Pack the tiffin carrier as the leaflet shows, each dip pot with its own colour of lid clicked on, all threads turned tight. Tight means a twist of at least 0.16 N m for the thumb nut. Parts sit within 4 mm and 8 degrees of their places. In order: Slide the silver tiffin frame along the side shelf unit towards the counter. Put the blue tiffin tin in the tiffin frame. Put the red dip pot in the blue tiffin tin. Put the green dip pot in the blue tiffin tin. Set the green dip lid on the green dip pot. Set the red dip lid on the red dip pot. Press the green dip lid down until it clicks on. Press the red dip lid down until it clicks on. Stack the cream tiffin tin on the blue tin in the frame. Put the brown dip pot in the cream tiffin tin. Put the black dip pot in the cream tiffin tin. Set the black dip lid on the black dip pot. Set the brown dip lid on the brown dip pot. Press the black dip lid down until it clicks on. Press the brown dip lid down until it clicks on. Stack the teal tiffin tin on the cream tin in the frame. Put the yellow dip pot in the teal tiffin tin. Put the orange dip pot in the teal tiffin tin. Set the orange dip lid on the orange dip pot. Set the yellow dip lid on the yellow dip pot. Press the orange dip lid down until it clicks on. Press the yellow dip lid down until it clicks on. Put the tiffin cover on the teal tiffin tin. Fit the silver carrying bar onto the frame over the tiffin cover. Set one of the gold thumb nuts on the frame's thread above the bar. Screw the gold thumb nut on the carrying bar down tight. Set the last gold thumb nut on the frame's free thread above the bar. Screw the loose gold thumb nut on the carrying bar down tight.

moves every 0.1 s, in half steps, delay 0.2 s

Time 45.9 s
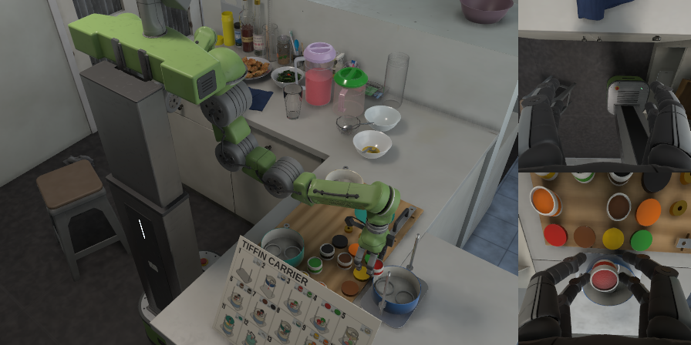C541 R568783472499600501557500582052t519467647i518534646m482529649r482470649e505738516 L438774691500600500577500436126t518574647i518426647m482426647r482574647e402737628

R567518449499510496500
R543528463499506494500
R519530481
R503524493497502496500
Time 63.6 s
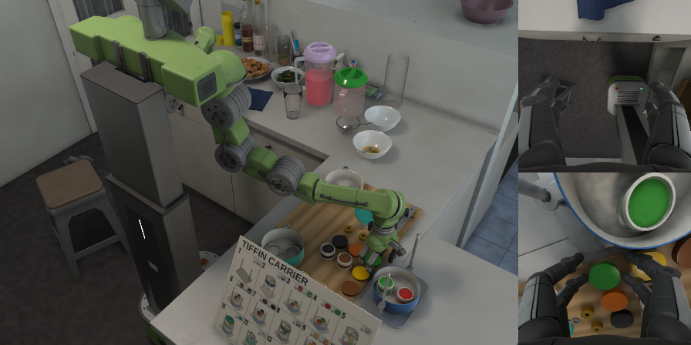C541 R576806490500600500416500445059t519463647i518537646m482534648r482466648e507744524 L438774691500600500577500436126t518574647i518426647m482426647r482574647e402738628

Rm500495500r500504500
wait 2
R498488498r500504500
R498478498
R498466500
R498462500
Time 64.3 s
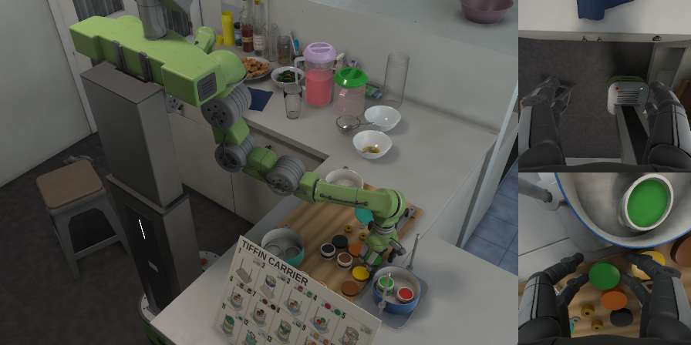C541 R576805490500600500416500445059t519463647i518537646m482532648r482467648e507744524 L438774691500600500577500436126t518574647i518426647m482426647r482574647e402738628

R498472500
hold
hold
hold
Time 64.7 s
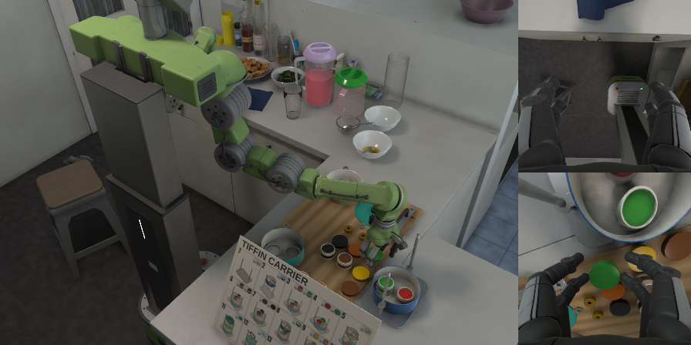C541 R576799490500600500416500445059t519463647i518537646m482532648r482467648e507742524 L438774691500600500577500436126t518574647i518426647m482426647r482574647e402738628

R490472500500504500500
R481446495500508500500
R480434467500498500500
R488442435502484500500
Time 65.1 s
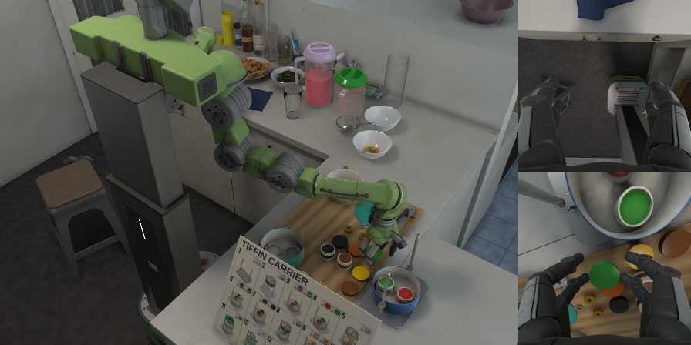C541 R575796490500600500415500447059t519463647i518537646m482532648r482467648e507741524 L438774691500600500577500436126t518574647i518426647m482426647r482574647e402738628

R505458404502468500500
R523478393500460502500
R536504409498464500500
R539524439498472498500
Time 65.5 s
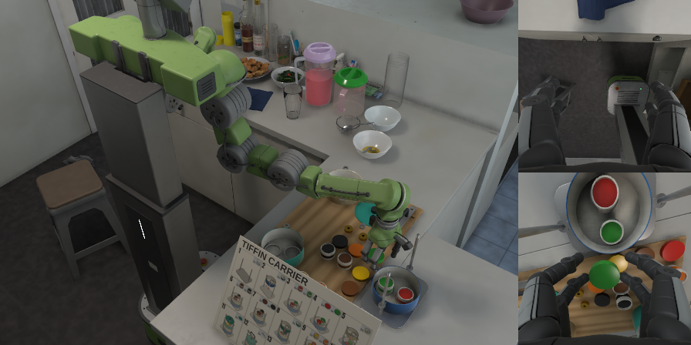C541 R576786473499600501426500432059t519463647i518537646m482532648r482467648e512731514 L438774691500600500577500436126t518574647i518426647m482426647r482574647e402738628

R524532472500484498500
R507524493
hold
R496504501
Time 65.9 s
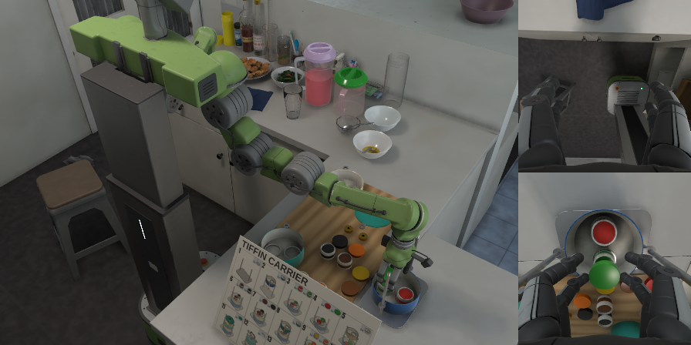C541 R581791465499600501436500423059t519463647i518537646m482532648r482467648e518728508 L438774691500600500577500436126t518574647i518426647m482426647r482574647e402738628

hold
hold
R498516500
R498532500
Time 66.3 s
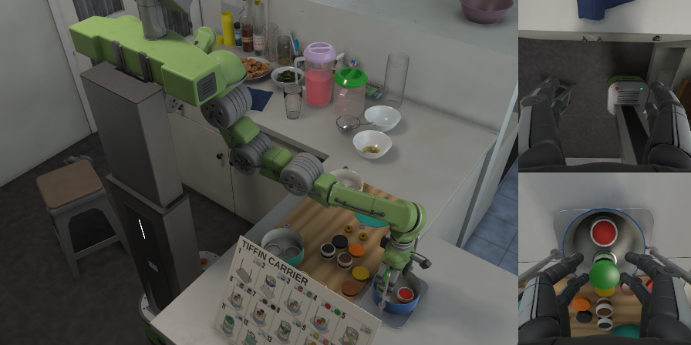C541 R581792465500600500436500423059t519463647i518537646m482532648r482467648e518729508 L438774691500600500577500436126t518574647i518426647m482426647r482574647e402738628

R496536501
R498526500
R498514500
hold
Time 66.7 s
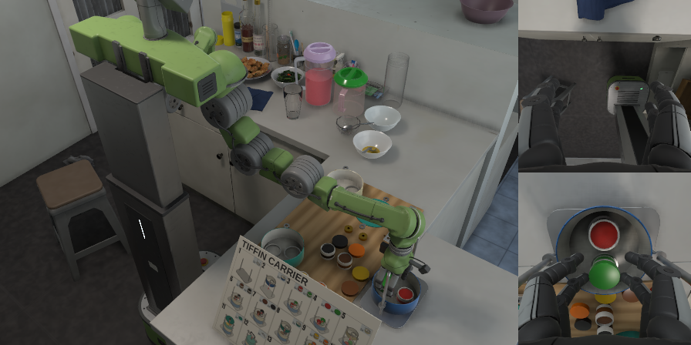C541 R581799465499600501436500423059t519463647i518537646m482532648r482467648e518732508 L438774691500600500577500436126t518574647i518426647m482426647r482574647e402738628

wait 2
Rm500506500r500495500
Rr500494500
Rm500507500r500494500
Rm500505500r500495500
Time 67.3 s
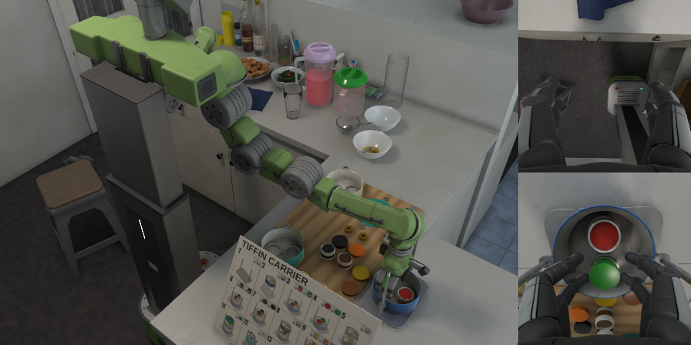C541 R581799465500600500436500423059t519463647i518537646m482532648r482467648e518732508 L438774691500600500577500436126t518574647i518426647m482426647r482574647e402738628

Rm500505500
hold
Rr500498499
Rr500499499
Rm500503499
Rr500499500
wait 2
R496474499
R492448501500502500500
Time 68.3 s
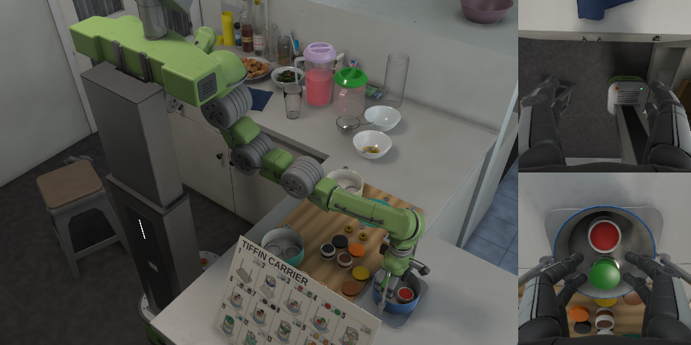C541 R581799465500600500436500423059t519463647i518537646m482537647r482464648e518732508 L438774691500600500577500436126t518574647i518426647m482426647r482574647e402738628

R480428511498516500500m500499500r500500501
R459424521500534500500r500500499
R433422509500548500500r500500499
R409428488500556500500r500499499
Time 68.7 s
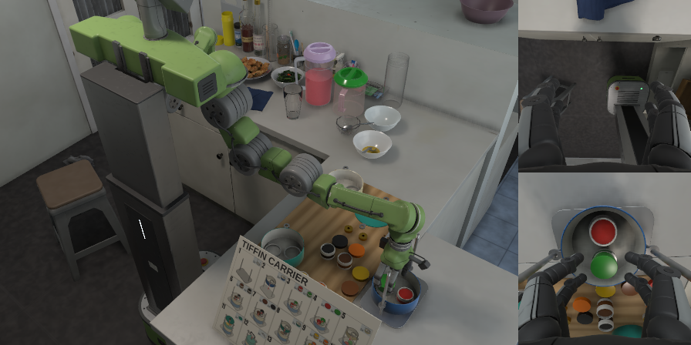C541 R579789466500600500430500428059t519463647i518537646m482539647r482463648e514730511 L438774691500600500577500436126t518574647i518426647m482426647r482574647e402738628

R395460464502556502500r500499499
R392500448502552502500
R405548440503534504500
R424580443501516504500m500500499
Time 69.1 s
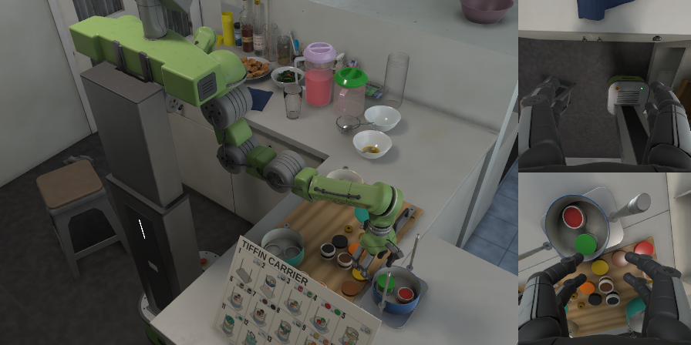C541 R561778463501600500409501459059t519463647i518537646m482538647r482462647e502731512 L438774691500600500577500436126t518574647i518426647m482426647r482574647e402738628

R442592455500504502500
R455582469
R469558481498498500500
R480534489
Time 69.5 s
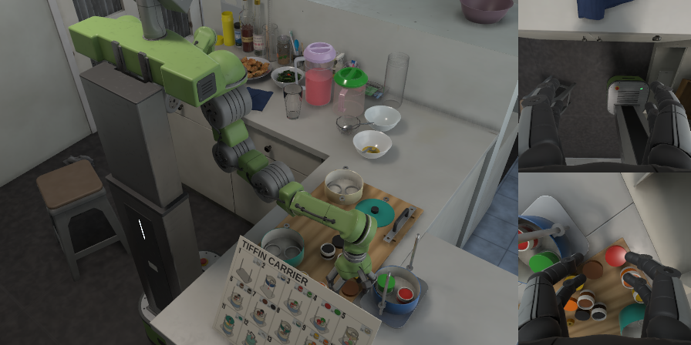C541 R548791453500600501405500469059t519463647i518537646m482537647r482462646e497738510 L438774691500600500577500436126t518574647i518426647m482426647r482574647e402738628

R489514496
hold
hold
hold
